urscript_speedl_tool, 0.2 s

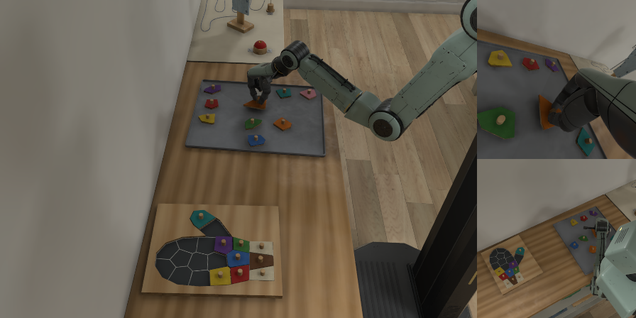R 78 1004 1338, -2 100 2, -65 -3 76, 0, tips 19 42 148, 21 70 150, 8 53 85, -13 49 76. Base. Camera 1046, 1 70 72, 100 -1 0

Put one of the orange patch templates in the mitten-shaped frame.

speedl(in_tool([0.054, -0.044, -0.077, 0.00, 0.00, -0.29]), a=5)
rq_move(255)
set_thumb([0.000, 0.000, 0.000])
set_index([0.000, 0.000, 0.000])
set_middle([0.000, 0.000, 0.000])
set_ring([0.000, 0.000, 0.000])
set_base([0.000, 0.000, 0.00])
